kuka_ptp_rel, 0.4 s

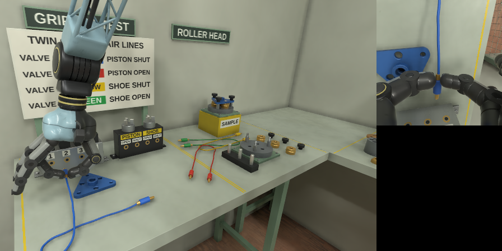R joints -1 70 -7 72 29 37 -83, 885 -4 51, 9 17 -98, 52 83 19, 5, tips 0 -17 158, 30 94 176, 0 11 161, -30 94 176. Torso joints 741. Camera 418 326 369, 37 -87 -33, -91 -41 5

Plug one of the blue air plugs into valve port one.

PTP_REL {A1 0.49, A2 4.28, A3 -0.58, A4 -9.02, A5 -1.87, A6 4.56, A7 0.72}
GRIP(0.5)
